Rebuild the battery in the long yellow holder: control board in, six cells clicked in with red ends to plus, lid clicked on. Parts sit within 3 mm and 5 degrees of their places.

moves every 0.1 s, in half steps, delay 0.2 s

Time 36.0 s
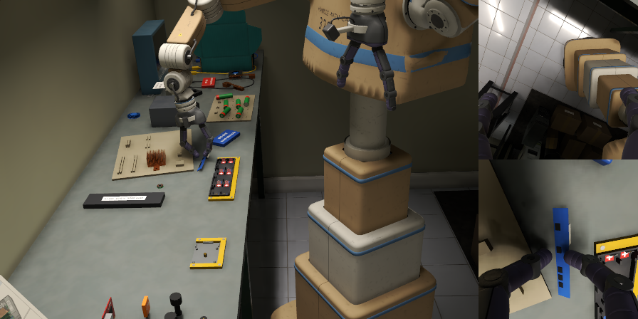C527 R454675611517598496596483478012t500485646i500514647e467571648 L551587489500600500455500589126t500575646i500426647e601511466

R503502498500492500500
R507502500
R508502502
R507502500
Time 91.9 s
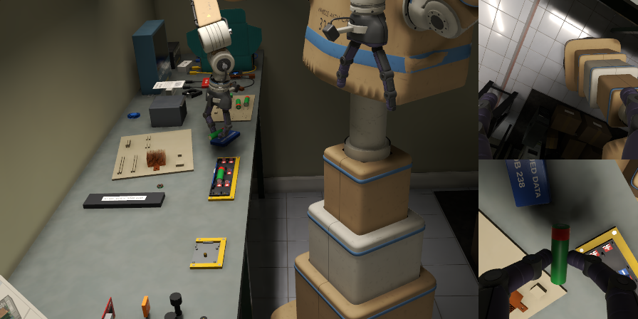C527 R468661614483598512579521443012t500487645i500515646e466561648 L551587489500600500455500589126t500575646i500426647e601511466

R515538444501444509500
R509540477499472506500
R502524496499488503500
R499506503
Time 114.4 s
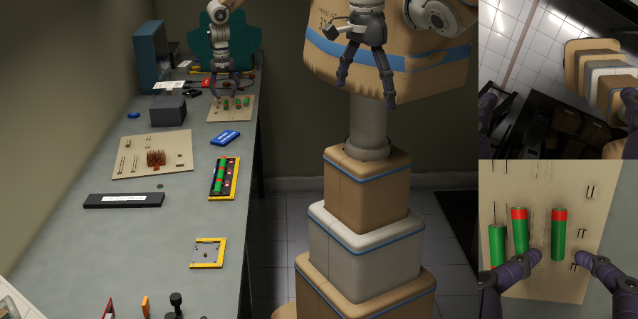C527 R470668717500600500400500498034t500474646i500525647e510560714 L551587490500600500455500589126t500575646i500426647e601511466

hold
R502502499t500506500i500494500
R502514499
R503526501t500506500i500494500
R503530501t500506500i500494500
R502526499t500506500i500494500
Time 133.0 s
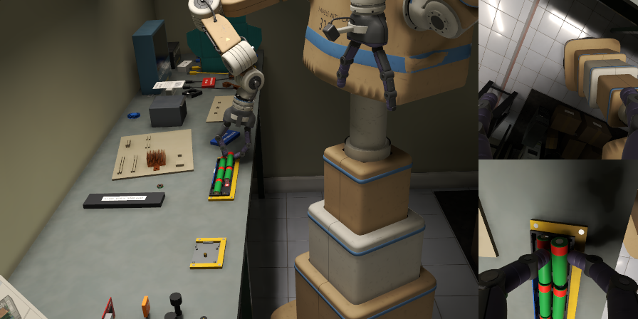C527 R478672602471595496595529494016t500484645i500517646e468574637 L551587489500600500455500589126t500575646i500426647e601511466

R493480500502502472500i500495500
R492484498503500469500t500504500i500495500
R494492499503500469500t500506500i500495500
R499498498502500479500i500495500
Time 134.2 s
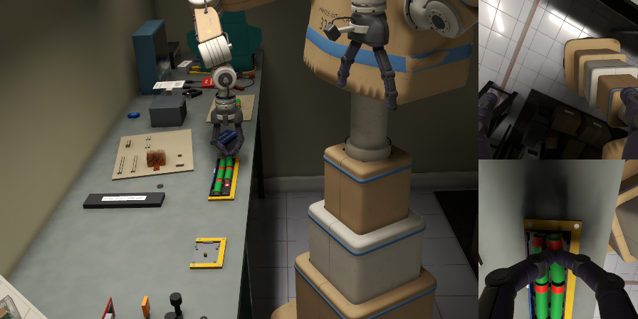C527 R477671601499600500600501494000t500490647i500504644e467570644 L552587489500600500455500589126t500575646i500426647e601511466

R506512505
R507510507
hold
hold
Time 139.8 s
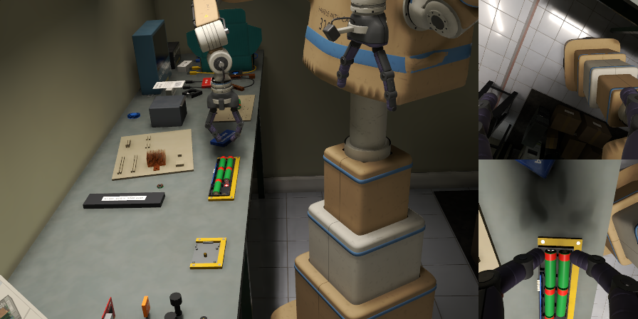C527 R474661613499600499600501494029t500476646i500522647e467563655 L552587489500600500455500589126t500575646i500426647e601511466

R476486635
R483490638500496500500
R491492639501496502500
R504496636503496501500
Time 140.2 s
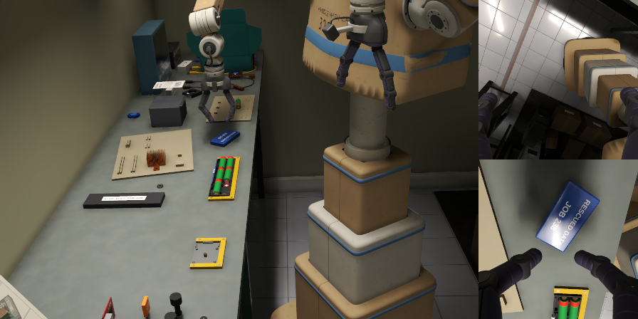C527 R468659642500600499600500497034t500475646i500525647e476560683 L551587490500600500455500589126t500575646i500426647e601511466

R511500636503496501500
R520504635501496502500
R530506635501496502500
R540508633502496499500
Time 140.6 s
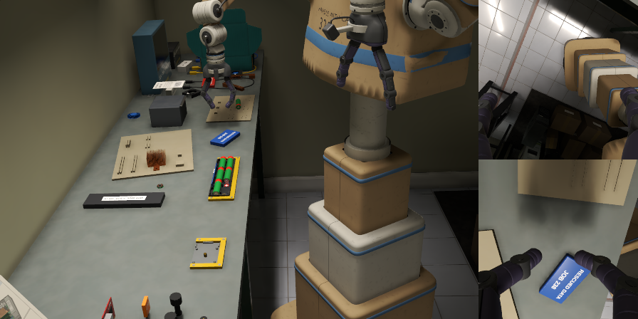C527 R469659671500600499600500500034t500474646i500525647e495561705 L551587490500600500455500589126t500575646i500426647e601511466

R544512628502496499500
R542516621
R540522608501498502500e559504515
R529530574e529508507
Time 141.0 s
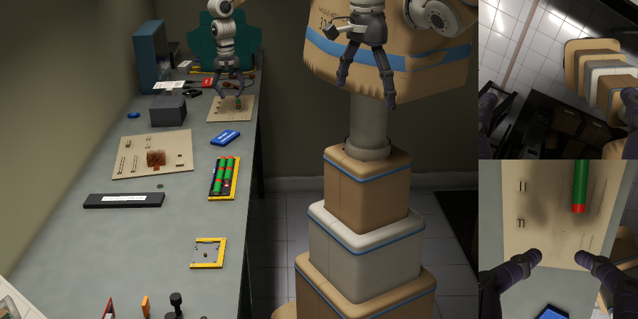C527 R476661700501600499600500502034t500474646i500525647e516562716 L551587490500600500455500589126t500575646i500426647e601511466

R518534544503498501500
R507520517
R503504505
hold
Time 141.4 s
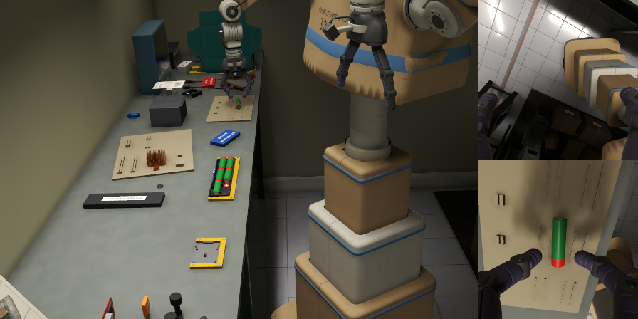C527 R481668714501600500600499503034t500474646i500525647e523563718 L551587490500600500455500589126t500575646i500426647e601512466

hold
hold
hold
R501496497
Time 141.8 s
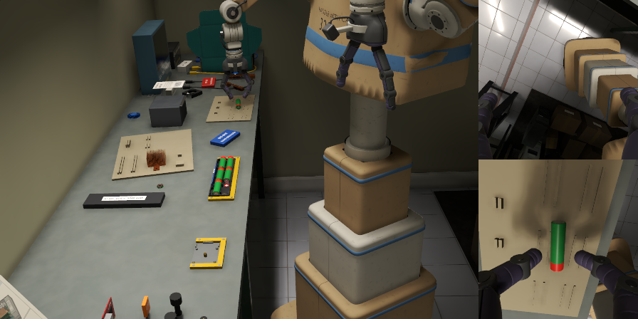C527 R482668715500600500600500503034t500474646i500525647e523563718 L551587490500600500455500589126t500575646i500426647e601511466

R501496494
hold
hold
hold
R503508501t500504500i500495500
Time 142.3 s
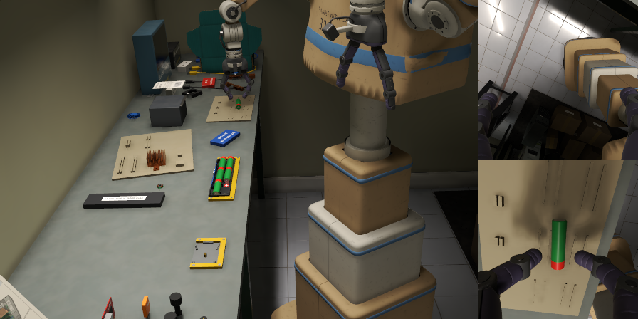C527 R481668714500600500600500503034t500474646i500525647e522563718 L551587490500600500455500589126t500575646i500426647e601511466

R503522501
R503530501t500504500i500495500
R502528499t500504500i500495500e473498492
R502518499t500504500i500495500e478494493
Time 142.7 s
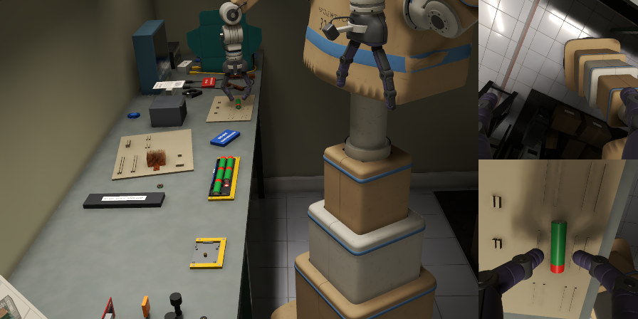C527 R481671714500600500600500503028t500477646i500522647e521563717 L551587490500600500455500589126t500575646i500426647e601511466

Rt500504500i500495500e488494496
R503500498t500504500i500495500
R503498498t500504500i500495500
Rt500502499i500495498
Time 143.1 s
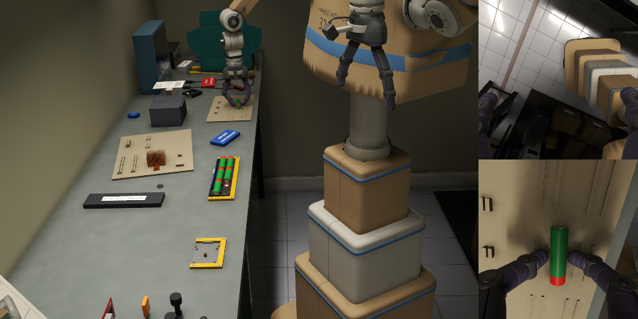C527 R481676714500600500600500503018t500482646i500517647e516563716 L551587490500600500455500589126t500575646i500426647e601511466

R503494501t500508496i500486494
R502472499t500515493i500478489
R502448492500498500500t500517492i500476488
R494436460500490500500t500516493
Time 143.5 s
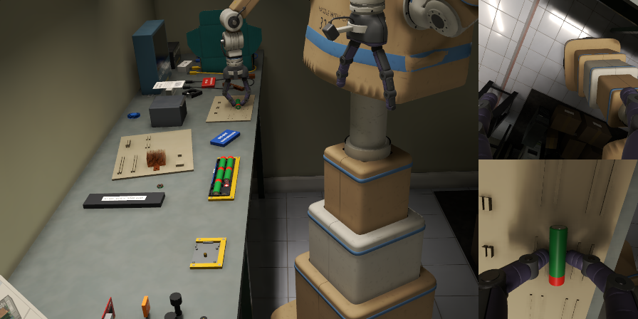C527 R481675714500600500600500503014t500484646i500514646e516563716 L551587490500600500455500589126t500575646i500426647e601511466

R485436425500482500500
R475450393500470500500
R471472377500456500500
R470484368499442498500
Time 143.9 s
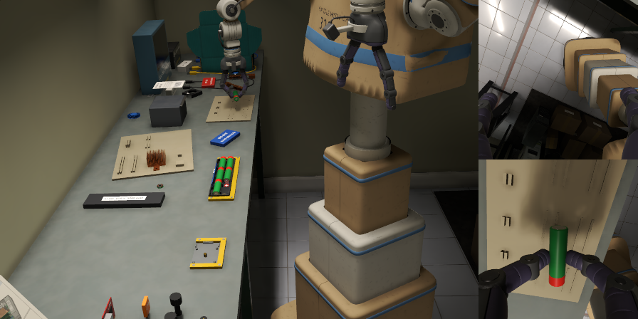C527 R479664706500600500599500510012t500485645i500514646e521561717 L552587490500600500455500589126t500575646i500426647e601511466

R471488367501430497500
R471486367501416497500
R474486367502408496500
R479488367503406498500e389504402
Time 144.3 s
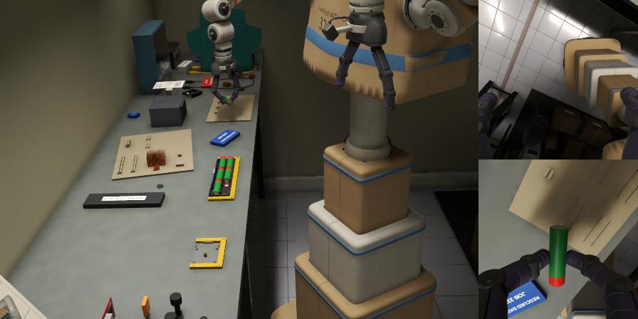C527 R473660679501600501587499549012t500485645i500514646e504561711 L551587490500600500455500589126t500575646i500426647e600511466

R482490364505404497500e394498384
R488492365506402498500e406494373
R494496364507402500500
R500498366510404500500
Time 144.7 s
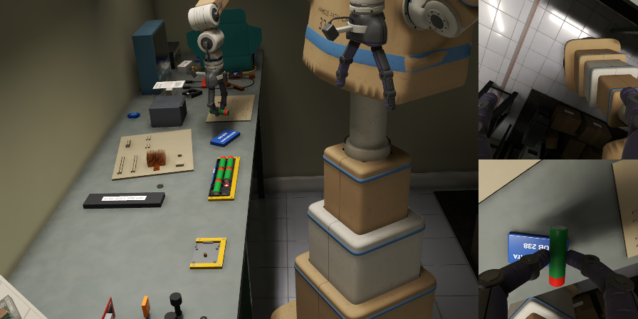C527 R468658651501600505535495593012t500485645i500514646e481562691 L551587490500600500455500589126t500575646i500426647e601511466

R506498365510404500500e455490339
R511502361511400505500e474488328
R515504363510402508500e496496335
R524506365510406510500e514504344
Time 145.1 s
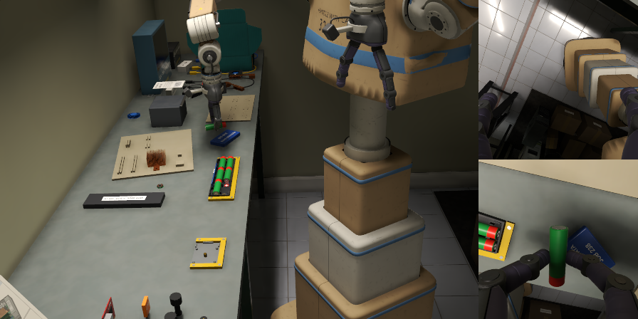C527 R467658622496599511464488593012t500485645i500514646e467561659 L551587489500600500455500589126t500575646i500426647e601512466

R524508369506414513500e529506359
R526508368504422512500
R525510374502436511500
R523516378501450509500
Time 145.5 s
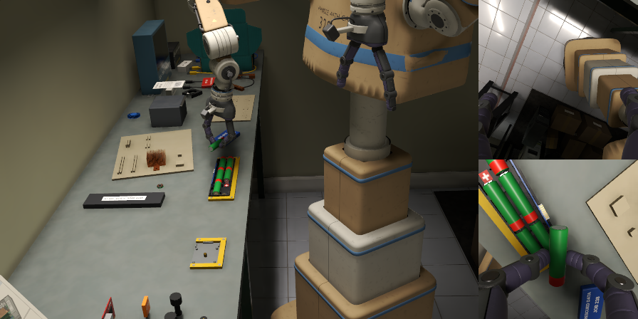C527 R470660593481598511415478547012t500485645i500514646e469561625 L551587489500600500455500589126t500575646i500426647e601511466

R520526392500462507500
R514536432498476504500
R507540471497488502500e521540481
R501526494
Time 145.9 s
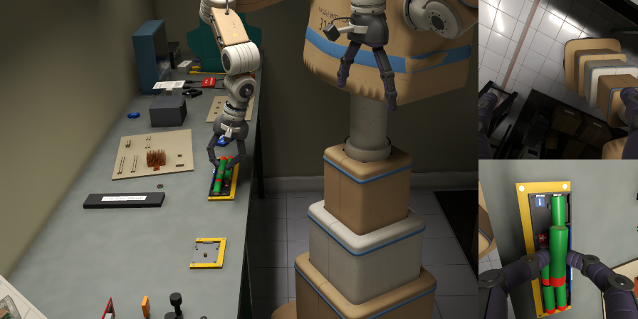C527 R475664566472596504405471511012t500485645i500514646e481564603 L552587489500600500455500589126t500575646i500426647e601511466

R499508503
hold
hold
hold
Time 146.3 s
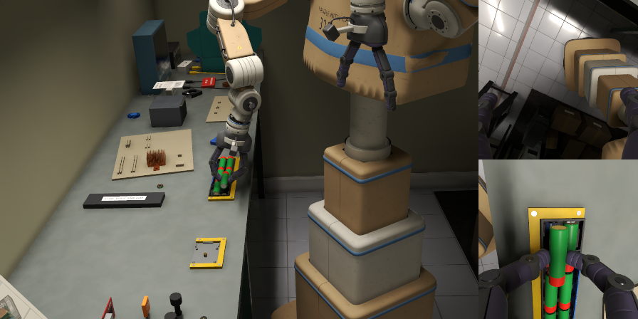C527 R475670562471596502405471506012t500485645i500514646e484570601 L551587489500600500455500589126t500575646i500426647e601511466

hold
R500498507
R501498509
hold
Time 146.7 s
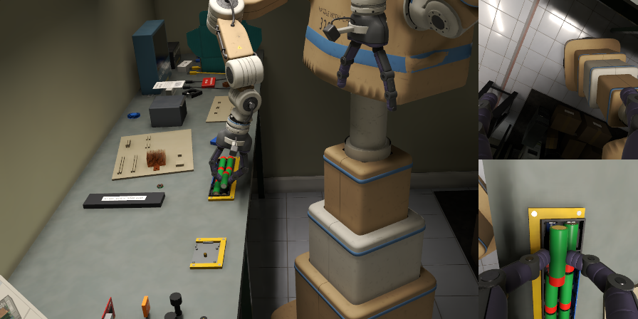C527 R475670562471596502405471506012t500485645i500514646e483570601 L552587489500600500455500589126t500575646i500426647e601511466

hold
R498502501500498500500
R498508501498498501500
R501510502498498501500
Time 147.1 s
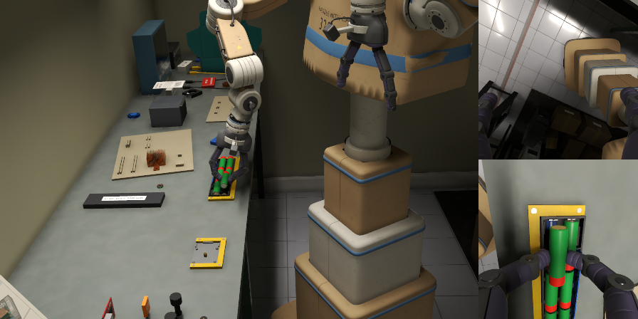C527 R475670563471596501405471506012t500485645i500514646e483570601 L552587489500600500455500589126t500575646i500426647e601511466

R502508503
R502506503
R502504503
hold
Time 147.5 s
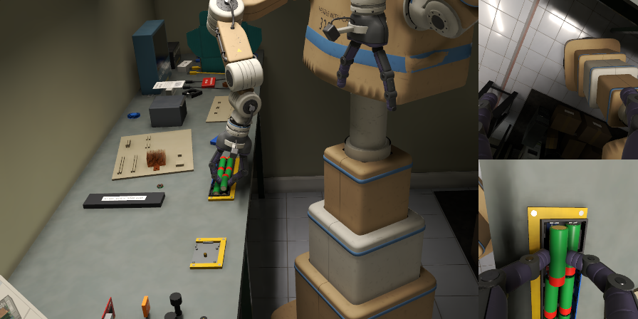C527 R475673562470595501405470505012t500485645i500514646e483571601 L552587489500600500455500589126t500575646i500426647e601511466

hold
hold
R501496502t500508497i500488495
Rt500501500i500499500
R503492501t500498500i500502500
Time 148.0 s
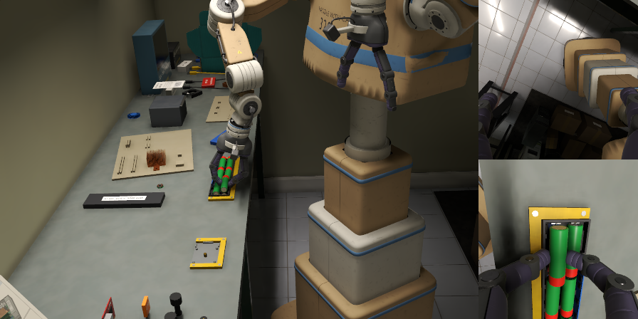C527 R475673563470596501405470505012t500485645i500514646e484572601 L552587489500600500455500589126t500575646i500426647e601511466

R504490502
R502492503
hold
Ri500502500
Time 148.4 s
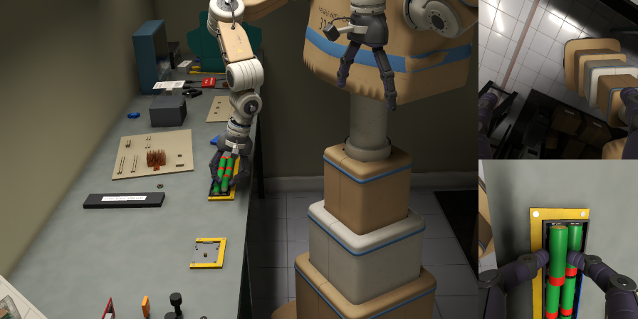C527 R475672562470595501405470505017t500482645i500516646e484571601 L552587489500600500455500589126t500575646i500426647e601511466

Rt500499501
R502496503499500498500t500503501i500496501
R504490502499500496500i500496501
R504484502500500490500t500505500i500496500
R497482499501500480500t500505500i500494500
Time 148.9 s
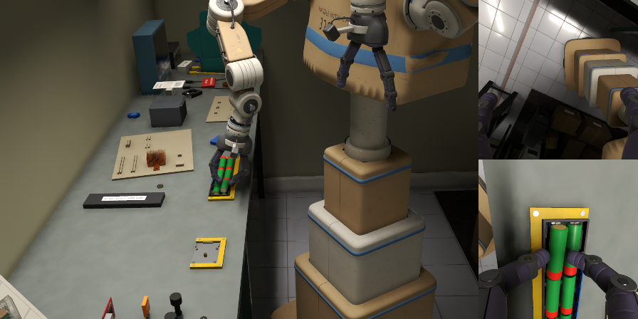C527 R476672562471596500404471505015t500484646i500515647e483571601 L552587489500600500455500589126t500575646i500426647e601511466

R491482494500502471500t500505500i500494500
R492486491497502468500t500505500i500495500
R496492491498500470500t500505500i500494500
R499498496498500480500t500503500i500498499
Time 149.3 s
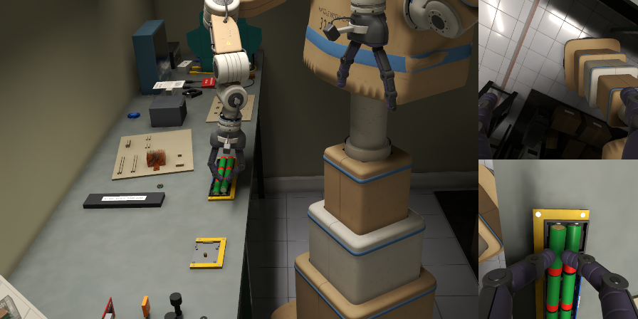C527 R475669561487599501401487506003t500490646i500509647e481568604 L552587489500600500455500589126t500575646i500426647e601511466

R502504499499500491500t500504498i500492496
R502512503501500497500t500511495i500483492
R505520504t500511495i500482492
R507524503t500504498i500493498
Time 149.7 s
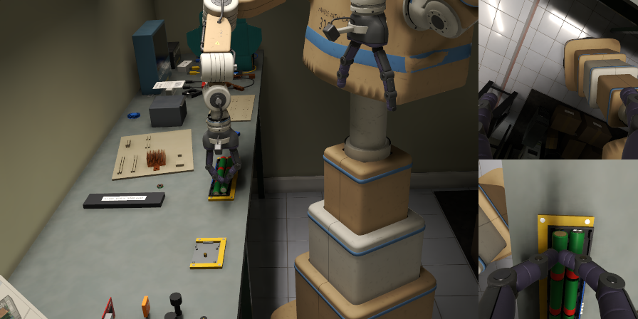C527 R475670560499600500400499506000t500493646i500506646e480569605 L552587489500600500455500589126t500575646i500426647e601511466

R503526505t500502499i500496499
hold
Rt500503498i500498500
R505506504
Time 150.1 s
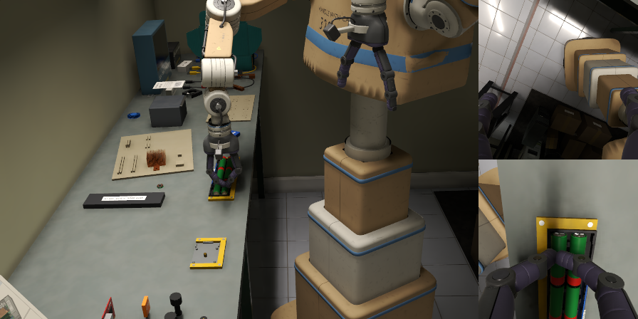C527 R475672559499600500400499506000t500492646i500503644e482571604 L552587489500600500455500589126t500575646i500426647e601511466

R506500505i500499501
R505498504t500503499
R503500505i500498500
hold
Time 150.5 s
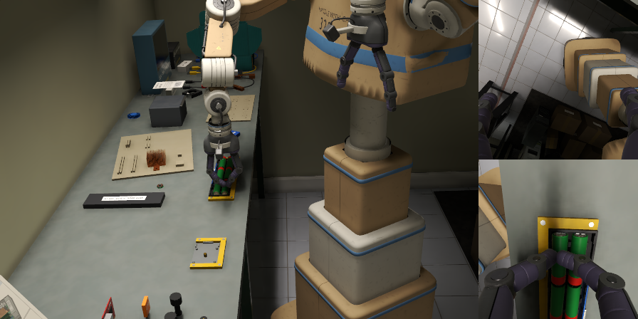C527 R475672559500600500400500506000t500492645i500505645e481571604 L551587489500600500455500589126t500575646i500426647e601511466

hold
R500478507500502500500t500502499i500498500
R496456515500506500500t500492501i500509502
R478446542500516500500t500473502i500528503
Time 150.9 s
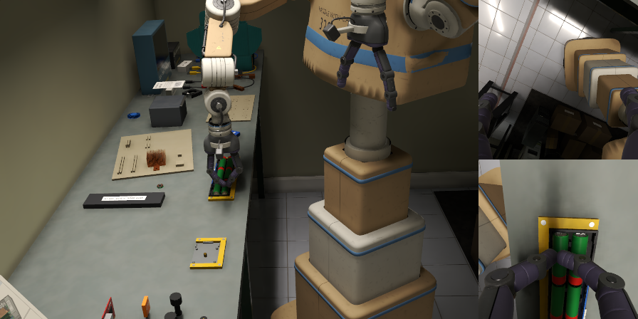C527 R475672560500600500400500506000t500492646i500505646e481571604 L552587489500600500455500589126t500575646i500426647e601511466

R459450572500526500500t500465501i500540501
R444458595500538500500t500471499i500533499
R437470606499548498500
R435476610499558498500
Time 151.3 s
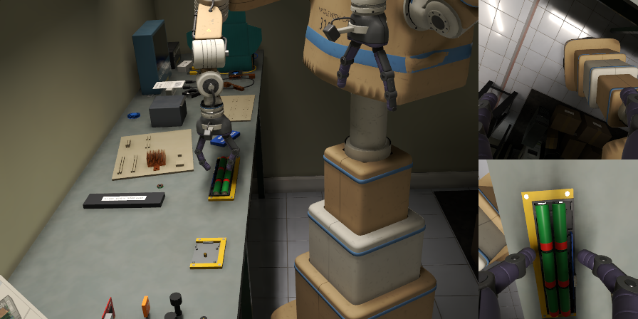C527 R469662570499600500402499520056t500462647i500535649e474564613 L552587489500600500455500589126t500575646i500426647e601511466

R437476609500562500500i500502499
R437472609502562499500
R435470610502562499500t500501500
R436466605500562500500i500499500
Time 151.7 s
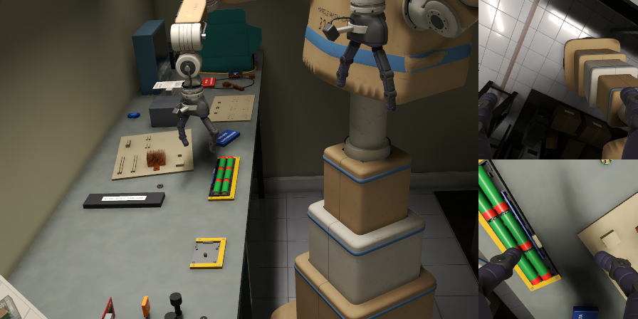C527 R455657593500600500419500559078t500452646i500547647e467561636 L551587489500600500455500589126t500575646i500426647e601511466

R437464606501562502500
R440462604501558502500
R441460601502554499500e507476549
R444460595502544499500e507476534
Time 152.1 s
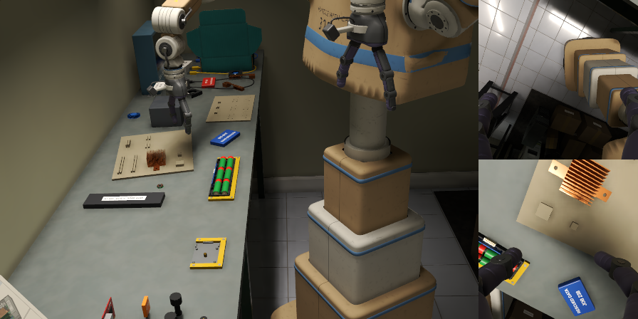C527 R441650615500600500454500589076t500453646i500546647e467557655 L551587489500600500455500589126t500575646i500426647e601511465

R448462587501534502500e507480524
R460470569501520502500
R472478548501510502500
R487486526
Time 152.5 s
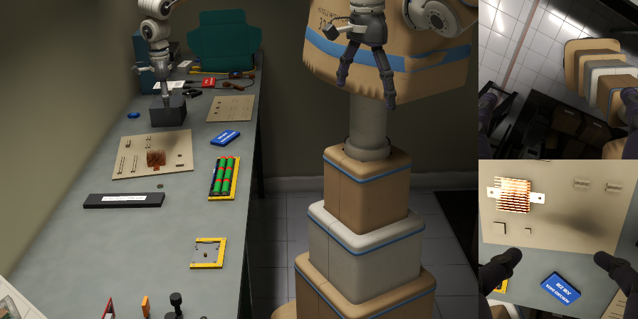C527 R429642634500600499482501598076t500453646i500546647e468553665 L551587489500600500455500589126t500575646i500426647e601511466

hold
hold
hold
hold
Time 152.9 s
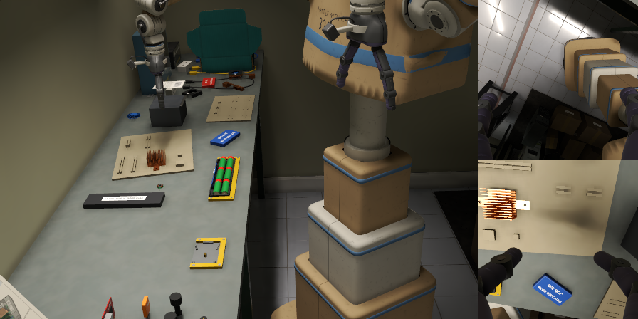C527 R425640639500600500485500599076t500453646i500546647e469552666 L551587490500600500455500589126t500575646i500426647e601511466

hold
R505498497
R507498495
hold
hold
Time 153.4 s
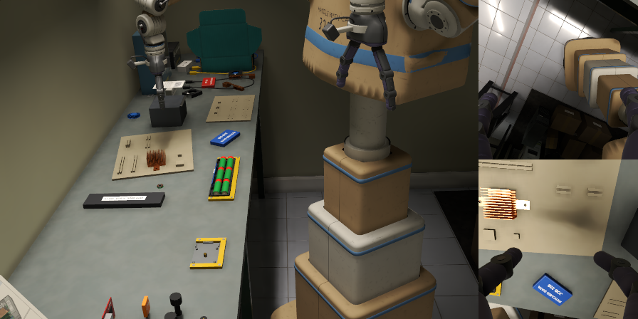C527 R426640639499600500485500599076t500453646i500546647e469552666 L551587490500600500455500589126t500575646i500426647e601511466

hold
B502502499
B506508498
B511515497
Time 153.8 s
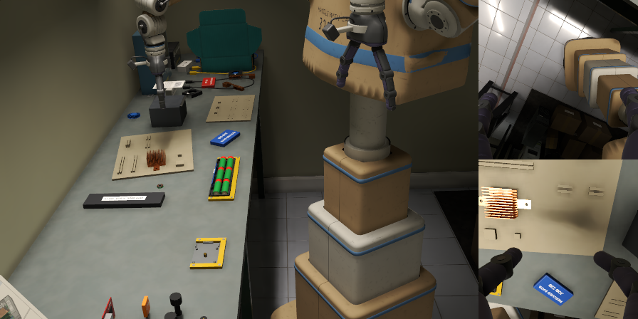C527 R426640639499600500485500599076t500453646i500546647e469552666 L551587489500600500455500589126t500575646i500426647e601511466

B516521495
B521528494
B525534493
B530540491
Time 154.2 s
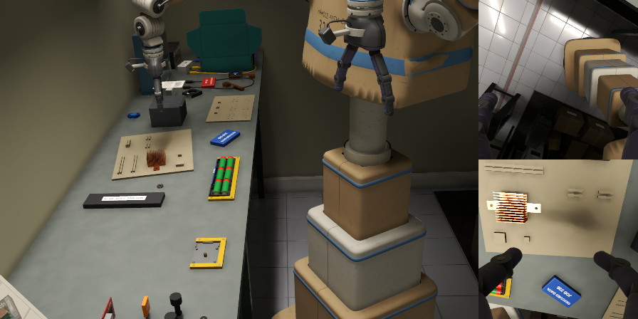C527 R425640632499600500486500599076t500453646i500546647e468552659 L548587481500600500456500590126t500575646i500426647e598511458

B533544489
B537549488
B539552488
B541556488
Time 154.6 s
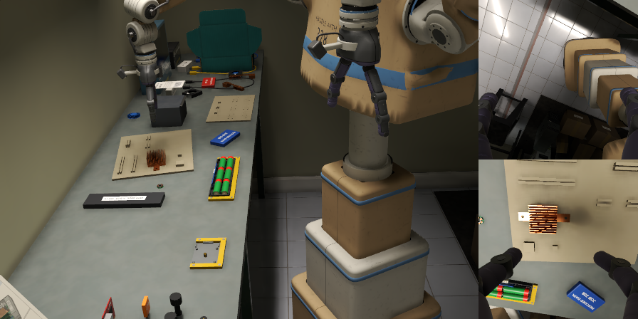C527 R422640615499600500489500599076t500453646i500546647e467552642 L542587461500600500459500591126t500575646i500426647e591511438

B542557487
B543557487
B544557487
B542555487
